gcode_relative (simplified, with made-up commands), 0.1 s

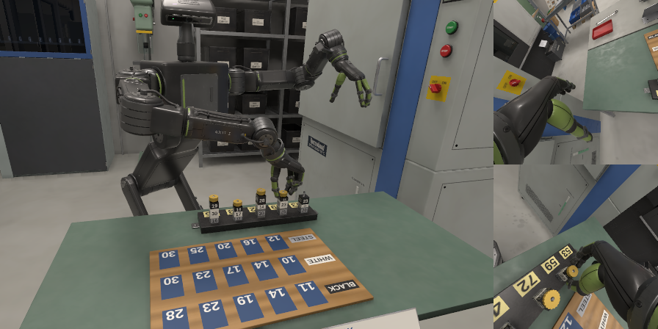R 503 -2 98, 0 0 -100, 16 99 0, 31, tips 15 24 124, 24 70 125, 6 70 125, -10 40 66, -21 39 60. L 501 329 337, 0 0 -100, -100 0 0, 96, tips 15 12 123, 21 -106 124, 4 -106 125, -13 -107 122, -28 -104 102. Base. Camera 994 -674 480, -65 68 -34, 71 70 3

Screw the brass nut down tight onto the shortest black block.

T1 G91 G1 X0.0 Y0.0 Z0.0 A0.0 B0.1 C10.0 S23.6
T1 M100 (thumb) 0.1 1.1 0.0
T1 M100 (index) 0.0 -2.1 0.0
T1 M100 (middle) 0.0 -2.1 0.0
